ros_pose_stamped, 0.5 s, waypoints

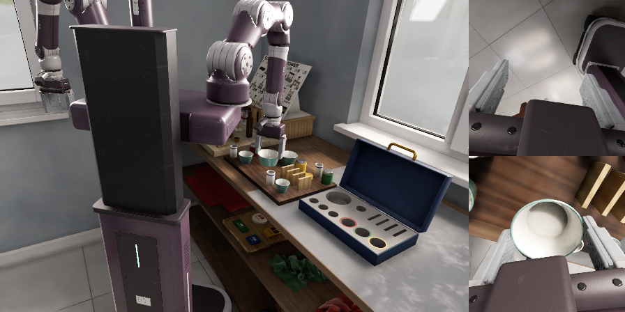R 344 -288 119, 0 0 -100, -28 -96 0, 87. L 204 518 257, 0 0 -100, 0 -100 0, 94. Base. Camera -825 -400 645, 89 19 -42, 22 -97 3
right_pose: {position: {x: 0.3438, y: -0.2875, z: 0.1187}, orientation: {x: 0.990, y: -0.143, z: 0.001, w: 0.001}}
right_gripper: {position: 0.0875}
left_pose: {position: {x: 0.2039, y: 0.5177, z: 0.2571}, orientation: {x: 1.000, y: 0.000, z: -0.001, w: 0.001}}
left_gripper: {position: 0.0940}
base: {forward: 0.0000, left: 0.0000, turn_left: 0.000}

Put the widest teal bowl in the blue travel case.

right_pose: {position: {x: 0.2590, y: -0.4496, z: 0.1341}, orientation: {x: 0.952, y: -0.305, z: -0.002, w: -0.001}}
right_gripper: {position: 0.0775}
left_pose: {position: {x: 0.2039, y: 0.5168, z: 0.2577}, orientation: {x: 1.000, y: 0.000, z: 0.000, w: 0.000}}
